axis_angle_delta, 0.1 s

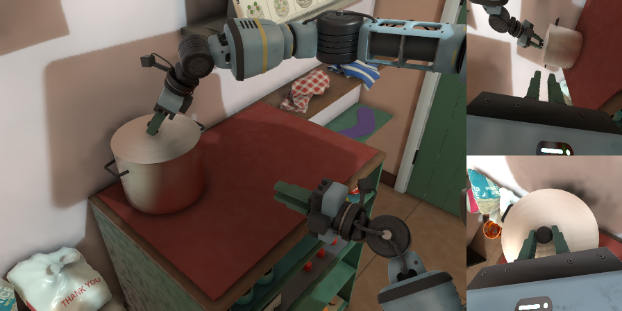R 753 -182 203, 55 15 -82, 25 -97 0, 31. L 413 -59 181, 95 -31 -1, -1 1 -100, 16. Base. Camera 304 495 699, 28 -75 -60, -95 -32 -4

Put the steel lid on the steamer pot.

right gripper: 5.4
left position: 0.0 0.0 0.0
